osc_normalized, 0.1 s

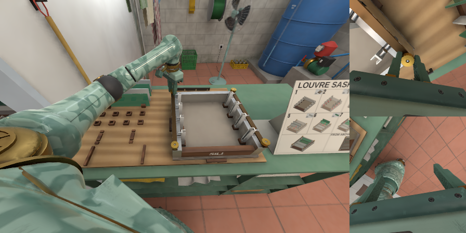R 401 -363 1058, -1 -1 -100, -1 -100 1, 110. L 620 319 864, 0 -1 -100, 36 93 -1, 26. Base. Head 32 49. Camera 189 41 1243, 56 34 -75, 52 -85 0

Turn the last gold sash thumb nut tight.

[0.000, 0.000, 0.000, 0.000, 0.000, 0.000, -1.00, -0.002, -0.002, 0.000, 0.003, 0.001, -0.096, 0.99, 0.000, 0.000, 0.000, 0.000, 0.000]
